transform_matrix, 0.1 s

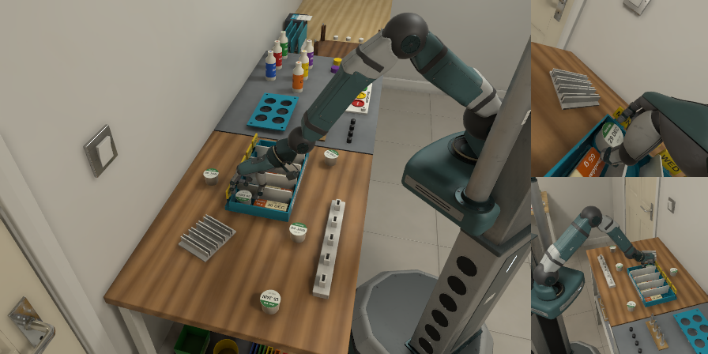R 393 546 53, 6 24 -97, 61 76 23, 35, tips 15 12 124, 15 81 126, 6 44 74. Base. Camera -370 969 866, 63 -41 -65, -55 -83 -1
matrix: -0.786 0.615 0.064 0.393 0.610 0.755 0.240 0.546 0.099 0.228 -0.969 0.053; gripper: 0.035; thumb: 0.015 0.012 0.124; index: 0.015 0.081 0.126; middle: 0.006 0.044 0.074
base: 0.000 0.000 0.000

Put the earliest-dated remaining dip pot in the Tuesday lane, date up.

matrix: -0.786 0.615 0.065 0.392 0.611 0.755 0.240 0.542 0.098 0.228 -0.969 0.078; thumb: 0.015 0.012 0.125; middle: 0.006 0.043 0.075
